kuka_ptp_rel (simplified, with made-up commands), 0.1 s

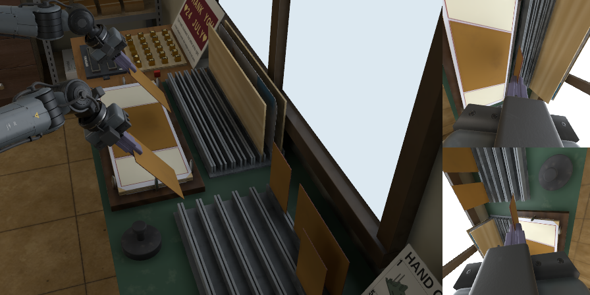R joints 2 41 -60 108 22 -58 140, 388 -178 236, 57 -1 -82, -82 2 -57, 1. L joints -17 -7 -6 102 12 -50 78, 445 187 237, 57 -1 -82, 82 -2 57, 1. Torso joints 756. Base. Camera 286 -1139 1021, 24 73 -64, 95 -31 0

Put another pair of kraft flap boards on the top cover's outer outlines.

R: PTP_REL {A1 -0.08, A2 0.13, A3 0.01, A4 0.08, A5 0.01, A6 0.02, A7 0.02}
R: GRIP(0.0)
L: PTP_REL {A1 -0.08, A2 -0.04, A3 -0.09, A4 0.00, A5 0.08, A6 0.05, A7 -0.02}
L: GRIP(0.0)
SET_base({forward -4.9, left 25.5, turn_left -0.05})
